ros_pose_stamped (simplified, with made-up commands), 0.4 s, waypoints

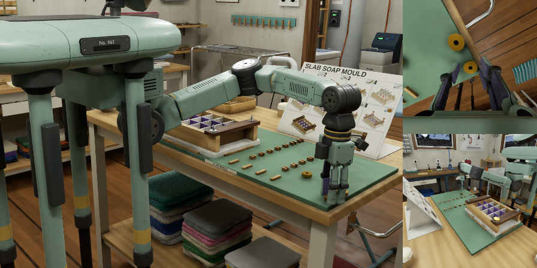R 435 -490 879, 0 0 -100, -57 -82 0, 43. Base. Camera -531 -917 1354, 71 64 -31, 67 -74 1
pose: {position: {x: 0.4354, y: -0.4905, z: 0.8792}, orientation: {x: -0.955, y: 0.298, z: -0.001, w: 0.001}}
gripper: {position: 0.0433}
base: {forward: 0.0000, left: 0.0000, turn_left: 0.000}

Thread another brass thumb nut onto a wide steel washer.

pose: {position: {x: 0.4355, y: -0.4915, z: 0.8757}, orientation: {x: -0.955, y: 0.298, z: -0.002, w: 0.000}}
gripper: {position: 0.0193}
base: {forward: -0.0001, left: -0.0001, turn_left: 0.000}
